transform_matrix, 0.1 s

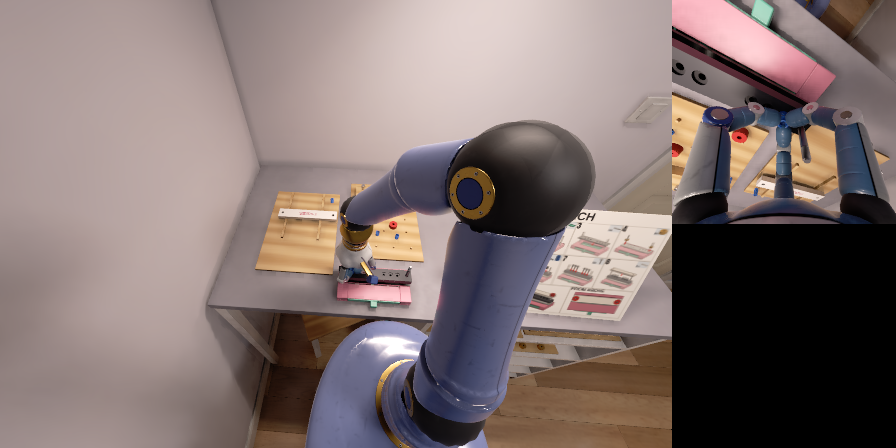R 356 140 59, 0 1 -100, 0 100 1, 7, tips 0 -12 132, 10 5 131, -10 5 132. Base. Head 5 52. Camera 15 157 704, 62 5 -78, 8 -100 0
matrix: -1.000 -0.002 0.000 0.356 -0.002 1.000 0.005 0.140 0.000 0.005 -1.000 0.059; gripper: 0.007; thumb: 0.000 -0.012 0.132; index: 0.010 0.005 0.131; middle: -0.010 0.005 0.132
base: 0.000 0.000 0.000
head: 0.079 0.902

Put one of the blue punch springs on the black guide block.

gripper: 0.000; thumb: 0.000 -0.011 0.131; index: 0.008 0.005 0.131; middle: -0.008 0.003 0.131
head: 0.079 0.900
